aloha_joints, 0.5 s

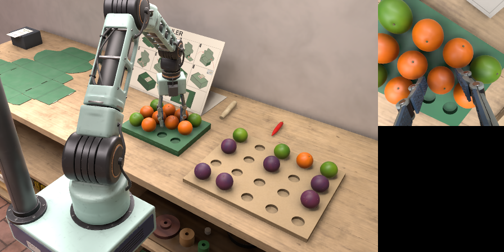R joints -23 44 -6 88 6 48 -30, 554 183 54, -1 0 -100, 70 -71 -1, 62. Torso joints 354. Base. Camera -401 -537 842, 69 46 -56, 56 -83 0
[-0.406, 0.769, -0.104, 1.544, 0.104, 0.839, -0.516, 0.45, 0.354, 0.000, 0.000, 0.000]

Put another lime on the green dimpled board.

[-0.374, 0.683, -0.122, 1.522, 0.099, 0.946, -0.505, 0.45, 0.354, 0.000, 0.000, 0.000]
